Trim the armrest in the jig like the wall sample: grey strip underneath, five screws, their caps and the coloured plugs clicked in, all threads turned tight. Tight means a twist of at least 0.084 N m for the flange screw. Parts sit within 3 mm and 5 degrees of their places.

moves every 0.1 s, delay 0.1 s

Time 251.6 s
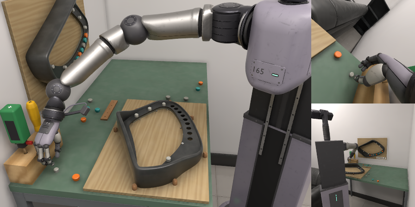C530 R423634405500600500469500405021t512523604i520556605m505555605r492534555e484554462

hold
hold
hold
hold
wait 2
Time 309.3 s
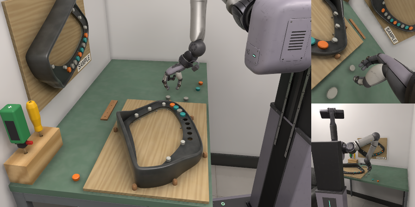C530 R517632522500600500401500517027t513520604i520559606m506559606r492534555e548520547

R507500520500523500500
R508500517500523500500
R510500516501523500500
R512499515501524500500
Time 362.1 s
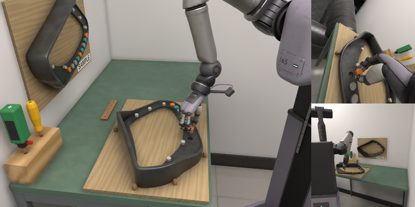C530 R528628437500600500426500433015t511525605i520552605m505553605r492537547e531512465

hold
hold
hold
R499507499
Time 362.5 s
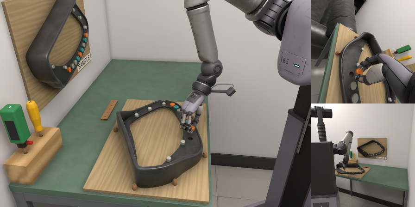C530 R528628437500600500426500433015t511525605i520552605m505553605r492537547e531512465

R499514499
R499519499
R499519500
R500513500
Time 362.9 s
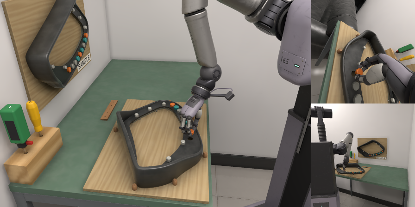C530 R528632437500600500426500433015t511525605i520552605m505553605r492537547e529516464

hold
hold
R501500499
hold
hold
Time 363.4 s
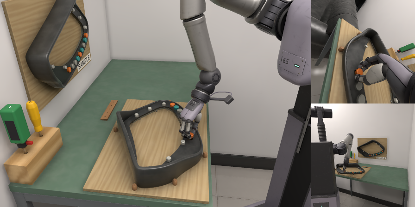C530 R528635437500600500426500433015t511525605i520552605m505553605r492537547e527520464

Rt502508498
hold
R501501499
R501503498
R501505498
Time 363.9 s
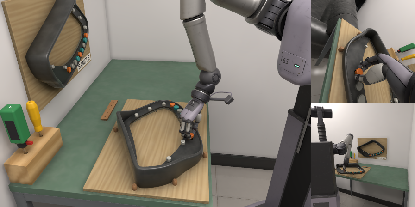C530 R528635437500600500426500433015t512525605i520552605m505553605r492537547e527520464

R501505499
hold
hold
hold
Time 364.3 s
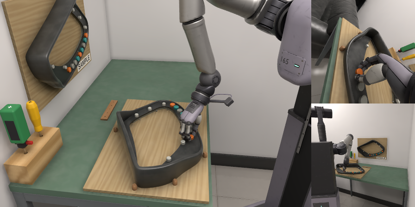C530 R528637436500600500426500433015t512525605i520552605m505553605r492537547e527522463

R500500499t500504499i500498499m500498499
Rt500499500i500499500m500499500
Rt500498500i500501500m500501500
Rt500497500i500503500m500503500
Rt500496500i500504500m500504500
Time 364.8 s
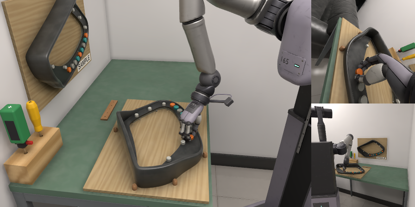C530 R528637436500600500426500433017t512524605i520553605m505553606r492537547e527522463

Rt500495500i500505500m500505500r500499502
Rr500499504
Rm500502500r500499505
Rr500499505
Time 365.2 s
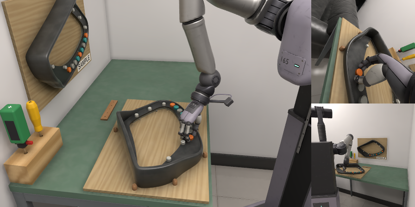C530 R528637436500600500426500433025t512520605i520558605m505558605r492536548e527522463

Rt501498500r500499504
R501497500r500499504
R501494500t501499500
R501488500t500501500
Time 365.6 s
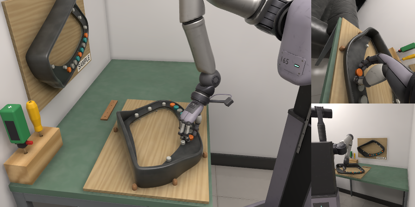C530 R528637436500600500426500433028t513519605i520558605m505559605r492534554e527522463

R501483499
R501483499
R501488499
Rt500501500
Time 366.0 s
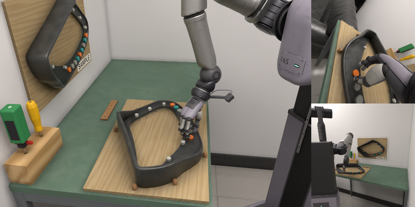C530 R528632436500600500426500433027t513519605i520558605m505559605r492534555e529517464

hold
hold
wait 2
Rt503501500i500504500m500501500
Rt523511498i501519500m500510502r500499506
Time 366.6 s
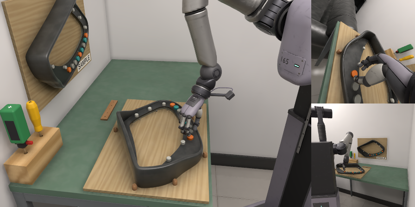C530 R528631436500600500426500433026t513520605i520558605m505559605r492534555e529515464

Rt539529488i502539494m500535501r499505526
Rt541545474i502554480m499551494r496539545
Rt521553463i501543477m498558479r494582525
Rt499544466i500523483r495579506
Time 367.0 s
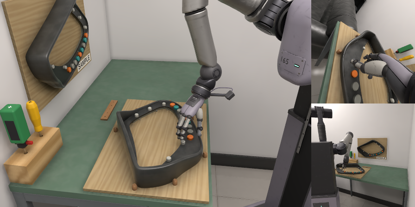C530 R528631436500600500426500433038t556551590i522604596m505598606r491548593e529515464

Rt487528479i500507493
Rt493510492i499502498m500504496r499515490
Rt496497503i495485511m500482512r500496502
Rt495483510i492456521m500442516r502463513
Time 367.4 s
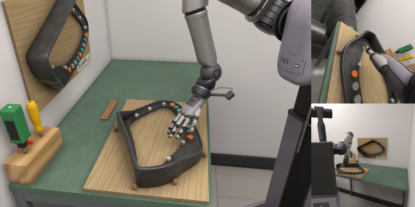C530 R528631436500600500426500433023t550585563i522616587m504626588r486616588e529515464

Rt486471511i494433518m501416490r504428497
Rt476463503i497441507m502429466r505427468
Rt475466496m502463462r505453459
Rt482478494
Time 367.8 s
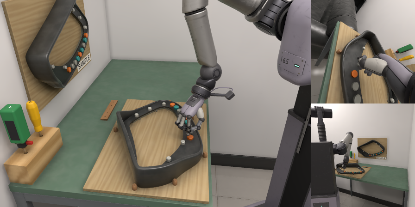C530 R528631436500600500426500433000t533556573i514549607m505540578r491539578e529515464

Rt490489497i500498499m500498493
Rt496496498i500499500m500499495r500499494
R499499499498500502500t497497498i500499500m500500496r500500496
R498499498495500504500t498498499i500497499
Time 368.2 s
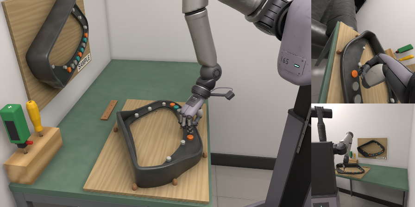C530 R528631436500600500426500433000t519539569i514543605m505536564r492533558e529515464

R496500496491500507500
R495501495487500510500
R494501495484500513500
R495501495482500514500
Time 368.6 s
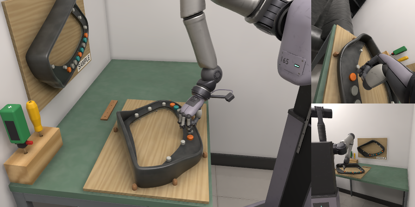C530 R526631435491599489427486433000t518538568i515540604m505537562r492534556e527519468

R495501495482500514500
R496501496482500514500
R495502495485500512500
R494504494489500508500
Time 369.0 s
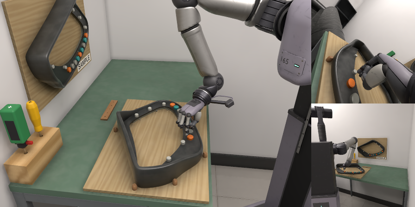C530 R524631433476592469431461439000t518538568i515540604m505537562r492534556e524531475

R494504493493500505500
R496503495
hold
hold
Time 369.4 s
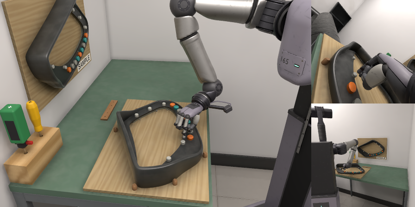C530 R522632431471587461434452442000t518538568i515540604m505537562r492534556e523538477

hold
R501506499
R501512499501500500500
R501516499
R501516500
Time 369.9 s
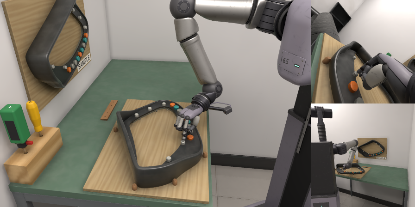C530 R522634431471587461434452442000t518538568i515540604m505537562r492534556e522540477

R502515501i500502501
R500512500i500501501
R498503498
R496494496i501496499
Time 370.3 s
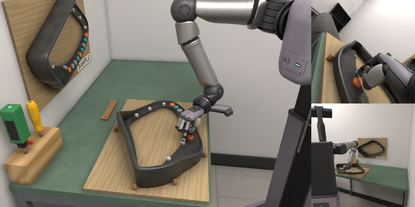C530 R523635432469587460434451443000t518538568i514545606m505537562r492534556e522543476

R493490492i501496499
R492489487i500497499
R487490476
R481493466i499500500
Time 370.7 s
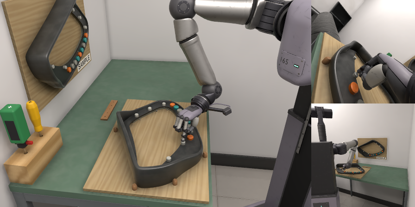C530 R521633429471588462434452442000t518538568i515540605m505537562r492534556e522539476

R475495458i500501500
R474498457
R479502463
R486505473
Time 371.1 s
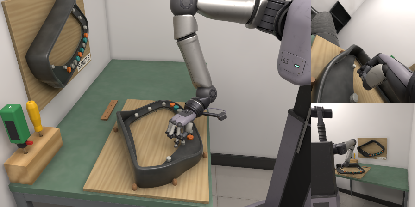C530 R513632417471588462434453442000t518537568i515539604m505537562r492534556e522536469

R493505485i500501500
R497502493
Ri500501500
Ri500501500
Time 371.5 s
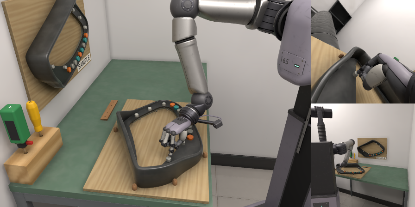C530 R510633410471588462434453442000t518537568i515538604m505537562r492534556e522538465

hold
Ri500501500
R501502500i499503501
R501507501
R501512501i500501501
R501515501i500501500
